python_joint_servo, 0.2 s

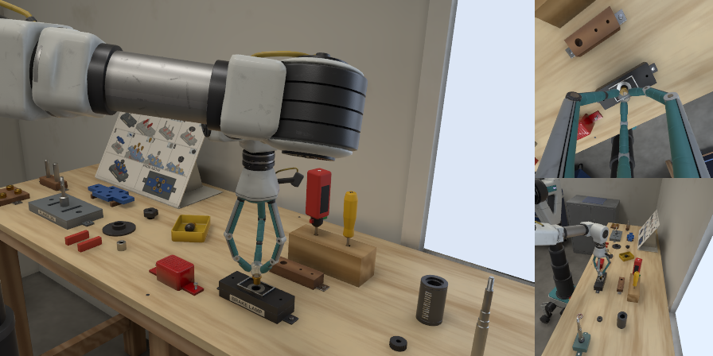R joints 84 48 -104 123 76 -77 -146, 472 -157 88, -1 0 -100, -73 -68 0, 19, tips 0 -16 199, 15 8 199, -13 8 199. Torso joints 477. Base. Camera -67 -851 567, 60 74 -32, 78 -62 2
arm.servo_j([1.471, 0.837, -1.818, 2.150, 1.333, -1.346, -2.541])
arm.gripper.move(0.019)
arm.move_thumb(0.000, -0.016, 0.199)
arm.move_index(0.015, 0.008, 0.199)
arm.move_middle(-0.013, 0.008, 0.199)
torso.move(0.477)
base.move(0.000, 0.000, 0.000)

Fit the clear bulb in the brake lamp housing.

arm.servo_j([1.459, 0.839, -1.826, 2.153, 1.311, -1.338, -2.534])
arm.gripper.move(0.004)
arm.move_thumb(0.000, -0.004, 0.195)
arm.move_index(-0.002, -0.004, 0.192)
arm.move_middle(0.002, 0.000, 0.193)
